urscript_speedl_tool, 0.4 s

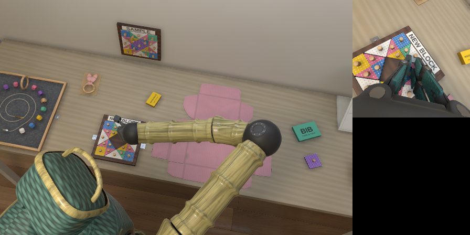R -182 1398 677, -27 85 46, 87 0 50, 10. Base. Camera 2251, 3 88 47, 100 -3 0

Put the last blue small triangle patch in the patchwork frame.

speedl(in_tool([-0.009, 0.007, 0.016, 0.00, 0.00, 0.00]), a=5)
rq_move(240)
set_base([0.000, 0.000, 0.000])
